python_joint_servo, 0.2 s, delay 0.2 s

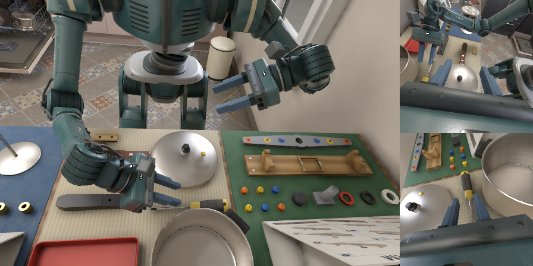R joints 34 9 -28 86 -111 82 -54, 489 30 90, 0 80 -60, 100 -1 0, 31. L joints 24 53 -11 129 -69 77 -37, 335 127 254, -1 -86 -50, -100 1 0, 60. Torso joints 410. Base. Camera 725 3 584, -64 16 -75, 8 99 13
right.servo_j([0.599, 0.164, -0.497, 1.509, -1.934, 1.429, -0.940])
right.gripper.move(0.031)
left.servo_j([0.424, 0.924, -0.190, 2.258, -1.204, 1.340, -0.649])
left.gripper.move(0.060)
torso.move(0.410)
base.move(0.000, 0.000, 0.000)

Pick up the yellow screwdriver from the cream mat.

right.servo_j([0.608, 0.150, -0.514, 1.461, -1.948, 1.409, -0.962])
left.servo_j([0.424, 0.924, -0.190, 2.257, -1.204, 1.339, -0.650])
